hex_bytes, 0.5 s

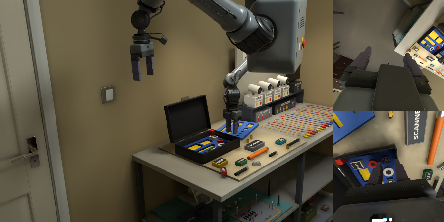R 337 689 1821, -1 100 1, 67 1 -75, 36. L -99 258 1334, 0 100 0, 44 0 90, 94. Base. Camera 803, -1 29 96, 100 4 0

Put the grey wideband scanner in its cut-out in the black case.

B2CBBA8AE7EA7FC7FF41E800800800800800800000800800800
